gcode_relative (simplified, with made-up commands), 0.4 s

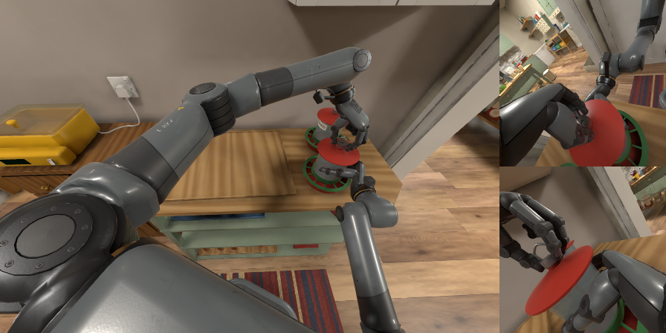R 625 -73 852, 46 85 -26, 88 -48 0, 96, tips 17 -15 121, 29 107 123, 6 101 124, -17 100 122. L 622 -68 942, -1 -1 -100, 21 98 -1, 29, tips 17 -24 124, 26 -69 125, 6 -70 124, -13 -42 57. Base. Head 25 49. Camera 120 32 1310, 59 27 -76, 42 -91 0

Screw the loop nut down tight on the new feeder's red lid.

T1 G91 G1 X0.0 Y0.0 Z0.0 A0.0 B0.0 C0.0 S86.9
T2 G91 G1 X0.3 Y0.4 Z-0.6 A0.0 B-0.1 C4.2 S34.1
T2 M100 (thumb) 0.0 1.5 0.0
T2 M100 (index) 0.0 -1.2 0.0
T2 M100 (ring) -0.1 0.7 2.9
